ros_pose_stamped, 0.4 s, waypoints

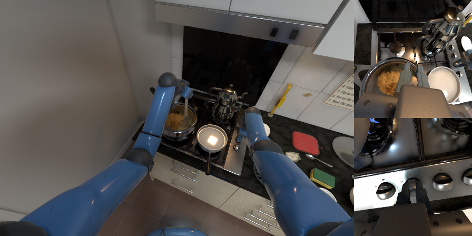R 637 -384 87, -1 0 -100, 91 -41 -1, 16. L 727 -60 365, 52 -44 -74, -64 -77 1, 14. Base. Head 0 50. Camera 107 1 911, 64 0 -77, 0 -100 0
right_pose: {position: {x: 0.6369, y: -0.3835, z: 0.0870}, orientation: {x: -0.840, y: -0.542, z: 0.002, w: 0.004}}
right_gripper: {position: 0.0163}
left_pose: {position: {x: 0.7272, y: -0.0605, z: 0.3655}, orientation: {x: 0.876, y: -0.316, z: 0.341, w: 0.126}}
left_gripper: {position: 0.0136}
base: {forward: 0.0000, left: 0.0000, turn_left: 0.000}
head: {pan: 0.001, tilt: 0.872}

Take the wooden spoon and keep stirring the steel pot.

right_pose: {position: {x: 0.6378, y: -0.3853, z: 0.0866}, orientation: {x: -0.842, y: -0.540, z: 0.001, w: 0.002}}
right_gripper: {position: 0.0004}
left_pose: {position: {x: 0.7279, y: -0.0610, z: 0.3651}, orientation: {x: 0.877, y: -0.316, z: 0.341, w: 0.125}}
left_gripper: {position: 0.0002}
base: {forward: -0.0002, left: 0.0003, turn_left: 0.000}
head: {pan: 0.004, tilt: 0.871}
